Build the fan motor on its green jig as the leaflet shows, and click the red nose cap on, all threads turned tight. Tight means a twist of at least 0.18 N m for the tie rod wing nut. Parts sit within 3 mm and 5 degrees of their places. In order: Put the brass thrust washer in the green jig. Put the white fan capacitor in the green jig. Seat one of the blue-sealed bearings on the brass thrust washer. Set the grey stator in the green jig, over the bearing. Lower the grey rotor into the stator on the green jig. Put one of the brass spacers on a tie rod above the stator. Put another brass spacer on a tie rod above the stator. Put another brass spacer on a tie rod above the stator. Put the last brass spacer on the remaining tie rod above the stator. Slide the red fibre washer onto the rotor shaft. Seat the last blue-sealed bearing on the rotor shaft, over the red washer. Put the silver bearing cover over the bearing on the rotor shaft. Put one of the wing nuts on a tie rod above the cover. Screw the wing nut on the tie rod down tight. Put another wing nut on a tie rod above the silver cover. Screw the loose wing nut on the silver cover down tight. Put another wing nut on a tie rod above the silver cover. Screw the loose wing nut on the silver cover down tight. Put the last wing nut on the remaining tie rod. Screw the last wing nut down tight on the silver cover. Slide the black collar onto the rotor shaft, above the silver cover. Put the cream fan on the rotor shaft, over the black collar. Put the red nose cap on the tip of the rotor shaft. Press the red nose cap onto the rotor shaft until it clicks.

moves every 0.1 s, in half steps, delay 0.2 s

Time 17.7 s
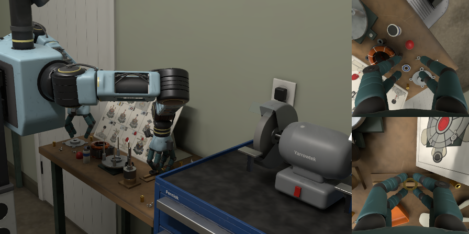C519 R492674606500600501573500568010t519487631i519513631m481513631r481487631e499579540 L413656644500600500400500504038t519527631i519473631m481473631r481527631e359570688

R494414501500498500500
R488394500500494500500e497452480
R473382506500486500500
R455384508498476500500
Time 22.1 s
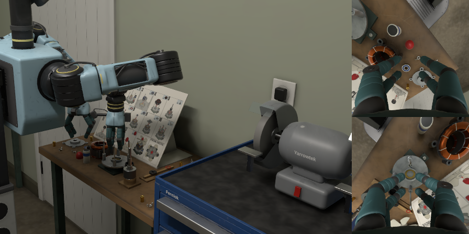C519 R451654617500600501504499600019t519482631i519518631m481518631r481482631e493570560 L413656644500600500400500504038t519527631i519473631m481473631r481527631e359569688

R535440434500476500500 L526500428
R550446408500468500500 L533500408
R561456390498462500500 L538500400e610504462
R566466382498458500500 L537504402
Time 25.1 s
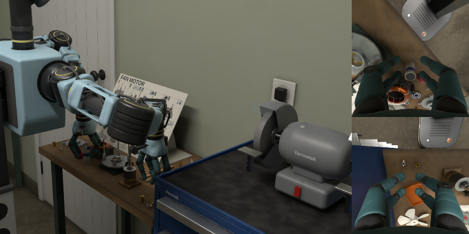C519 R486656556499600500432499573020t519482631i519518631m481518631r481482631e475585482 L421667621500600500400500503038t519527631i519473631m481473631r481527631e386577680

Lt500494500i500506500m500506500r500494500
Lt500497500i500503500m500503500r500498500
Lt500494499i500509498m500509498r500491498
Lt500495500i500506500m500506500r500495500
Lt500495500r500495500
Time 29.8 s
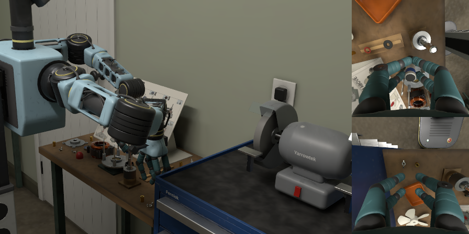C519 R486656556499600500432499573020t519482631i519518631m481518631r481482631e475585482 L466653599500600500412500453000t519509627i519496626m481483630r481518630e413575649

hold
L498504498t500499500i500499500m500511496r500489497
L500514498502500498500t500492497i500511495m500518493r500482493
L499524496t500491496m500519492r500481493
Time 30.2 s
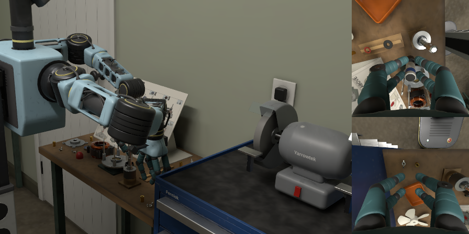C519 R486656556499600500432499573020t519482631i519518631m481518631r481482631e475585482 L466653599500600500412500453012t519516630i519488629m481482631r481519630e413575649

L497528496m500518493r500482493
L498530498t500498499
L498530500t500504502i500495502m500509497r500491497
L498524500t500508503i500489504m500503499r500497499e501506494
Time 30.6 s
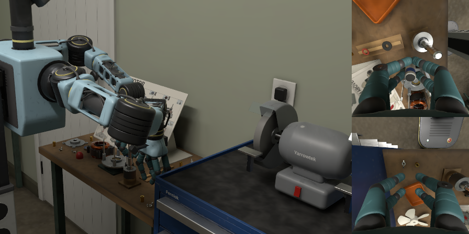C519 R486656556499600500432499573020t519482631i519518631m481518631r481482631e475585482 L466657598500600500412500453000t519509627i519496626m481482630r481518630e414576648

Re502498502 L496514501
Lt500501500i500499501m500510497r500490497
Lt500493497i500510496m500518493r500483493
Lt500491497i500513495m500519493r500482493
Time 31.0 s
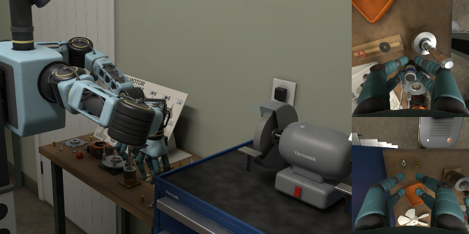C519 R486656556499600500432499573020t519482631i519518631m481518631r481482631e475585482 L467660598501600500412501453012t519516630i519487629m481481631r481519630e414578647

L498500500i500509496
Lt500497499m500518493
L498498500t500503501i500497501m500512496r500489496
Lt500511503i500487504m500501499r500500499
L498496500t500516504i500479505m500493501r500507501
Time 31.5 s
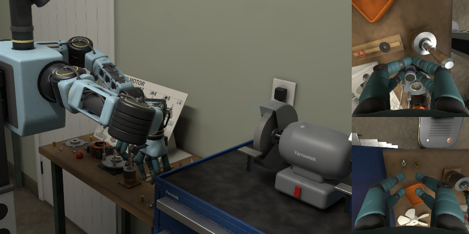C519 R486656556499600500432499573020t519482631i519518631m481518631r481482631e475585482 L467660598501600500412501453000t519509627i519496626m481482630r481518630e414577647

L498492500t500514503i500481504m500491501r500508501
L496472501t500508501m500491500r500508501
L492450503m500495500r500504500
L481428521500496500500m500499500
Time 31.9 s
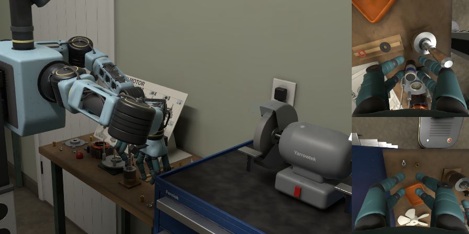C519 R486656556499600500432499573020t519482631i519518631m481518631r481482631e475585482 L467660598501600500412501453030t519524631i519478631m481476631r481524631e414577647

L463416540500494500500
L443420567500492500500
L425430585500490500500
L413452599500488502500e418456594
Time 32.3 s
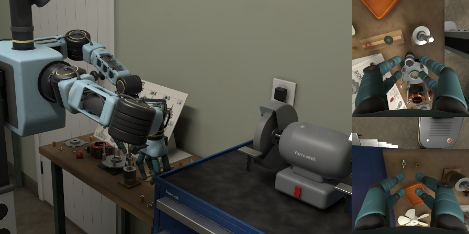C519 R487656556499600501432499573020t519482631i519518631m481518631r481482631e475585482 L464649602501600500413501451035t519526631i519475631m481474631r481526631e412572652

L408472606500486502500e410464592
L404486608500486502500e401474587
L403494611500486502500e392484582
L403498611500486502500e385490575
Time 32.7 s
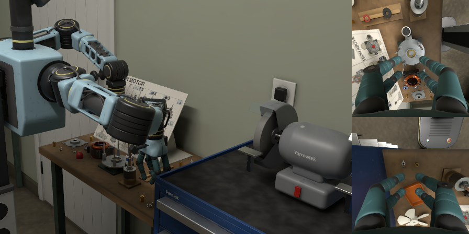C519 R486656556499600501432499573020t519482631i519518631m481518631r481482631e475585482 L450641618502600500416501446035t519526631i519475631m481474631r481526631e399564667

L403502611501484504500e380496565
L404514608501486504500e377504558
L408532606500486502500e381518547
L416560595500488502500
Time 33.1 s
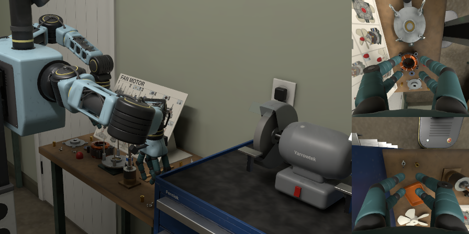C519 R486656556499600501432499573020t519482631i519518631m481518631r481482631e475584482 L435641636501600500421501439035t519526631i519475631m481474631r481526631e380561680

L427586581500488502500
L439606567
L451614553502494502500
L465604535502496502500
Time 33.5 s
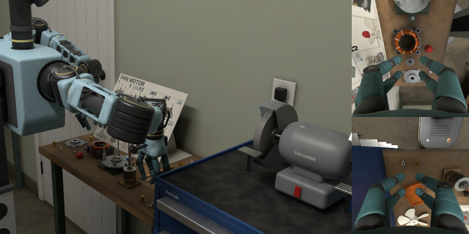C519 R486656556499600501432499573020t519482631i519518631m481518631r481482631e475584482 L422650651501600500425500434035t519526631i519475631m481474631r481526631e362566687

L477586521e495554505
L487554510
hold
L496508501
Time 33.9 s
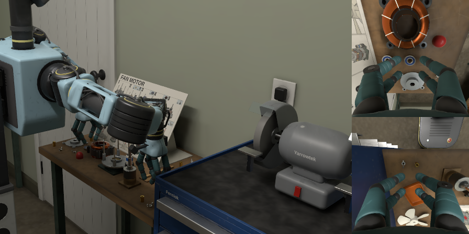C519 R486656556499600500432499573020t519482631i519518631m481518631r481482631e475584482 L417667657500600500427500432035t519526631i519475631m481474631r481526631e358574689

hold
hold
hold
hold
hold
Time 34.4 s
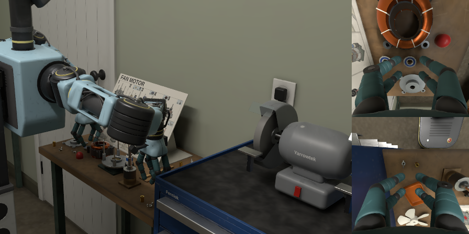C519 R486656556499600500432499573020t519482631i519518631m481518631r481482631e475585482 L417669657500600501427500432035t519526631i519475631m481474631r481526631e358577689

L500500498
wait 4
Lt500495500i500504500m500505500r500496500
hold
Lt500495500i500504500m500505500r500496500
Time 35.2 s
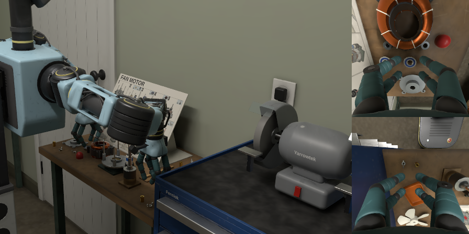C519 R486656556499600500432499573020t519482631i519518631m481518631r481482631e475585482 L417669657500600501427500432034t519525631i519475631m481475631r481526631e358577689

Lt500495500i500504500m500505500r500496500
Li500504500m500504500r500496500
Li500504500r500496500
Lt500497499i500504499m500505498r500496499
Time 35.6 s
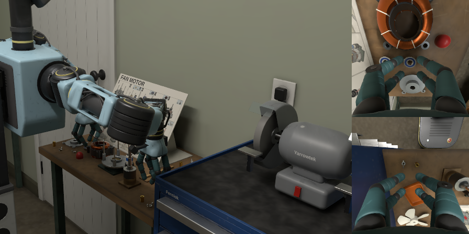C519 R486656556499600500432499573020t519482631i519518631m481518631r481482631e475585482 L417669657500600501427500432024t519519631i519479631m481480631r481522631e358577689

Lt500489496i500515495m500517494r500485495
L498508500t500501500i500500501m500500501r500499500
L500522500498500498500t500503501i500498501m500497501
L500534500
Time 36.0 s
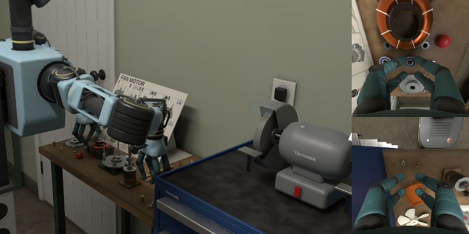C519 R486656556499600500432499573020t519482631i519518631m481518631r481482631e475585482 L417669657500600501427500432006t519512629i519489629m481491628r481512628e358577689

L498538500
L498530500r500501501
hold
hold
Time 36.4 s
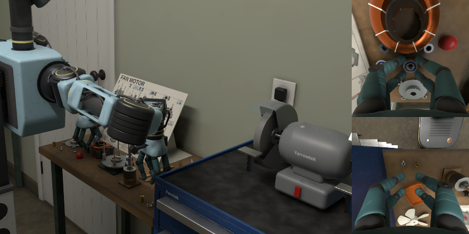C519 R486656556499600500432499573020t519482631i519518631m481518631r481482631e475585482 L417674657500600499427500432018t519517631i519483631m481483631r481517630e359580689

hold
Lm500499501
Lr500501501
Lt500496501i500504501m500504501r500496501
Lt500496500
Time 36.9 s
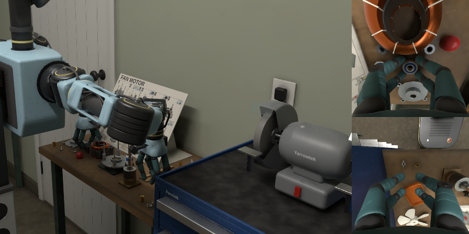C519 R486656556499600500432499573020t519482631i519518631m481518631r481482631e475585482 L417675657500600500427500432018t519517631i519483631m481483631r481517631e360581689

Lt500495500i500504500m500505500r500495500
Lt500495500i500505500m500506500r500494500
Lt500497499i500505498m500506498r500494498
Lr500494498
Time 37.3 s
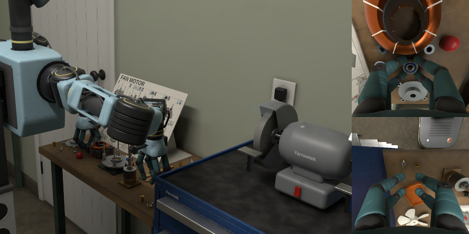C519 R486656556499600500432499573020t519482631i519518631m481518631r481482631e475585482 L417675657500600500427500432011t519513631i519486631m481485631r481516632e360580689

L498502500t500497499i500505498m500505498r500494498
L498480498
L498452498
L501414496
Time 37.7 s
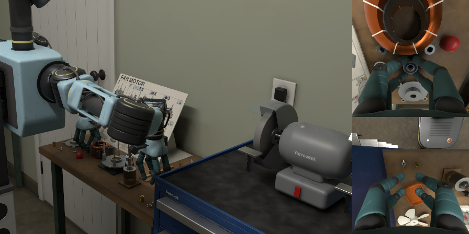C519 R486656556499600500432499573020t519482631i519518631m481518631r481482631e475585482 L417675657500600500427500432006t519511631i519489630m481488631r481513631e360581689

L503388492500504500500e478448499
L510374484500508500500e487442496
L520374473500514500500e503442493
L538392452500526500500e537450489
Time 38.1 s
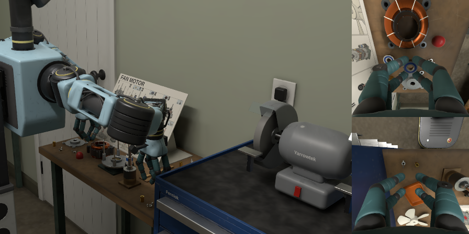C519 R486656556499600500432499573020t519482631i519518631m481518631r481482631e475585482 L418662656501600500426500433005t519511631i519489631m481488631r481512631e356576689

L557414429500540500500e574458481
L572446411500550502500e606474475
L581470400500556500500e622486465
L586488395498558500500e629498453
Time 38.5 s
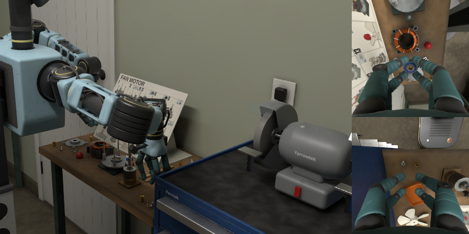C519 R486656556499600500432499573020t519482631i519518631m481518631r481482631e475584482 L424645649501600500416501445005t519511631i519489631m481488631r481512631e360567688

L586496393498558498500e625504444
L584502393498558498500e618510437
L580506398500556498500
L567514414500548498500
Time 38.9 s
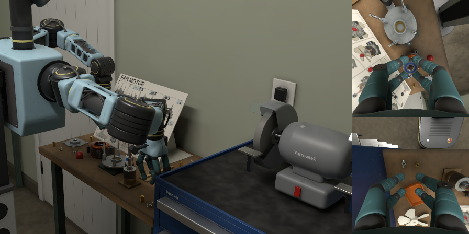C519 R486656556499600500432499573020t519482631i519518631m481518631r481482631e475585482 L441642630500600500402500478005t519511631i519489631m481488631r481512631e385566678

L551518434500538498500
L531516459
L513510480498512498500
hold
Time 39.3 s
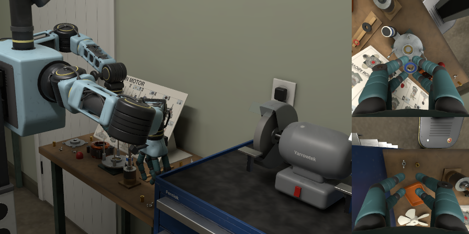C519 R487656556499600500432499573020t519482631i519518631m481518631r481482631e475585482 L450644618499600500400499500005t519511631i519489631m481488631r481512631e396568671

hold
L498498500500500498500
hold
L498512500
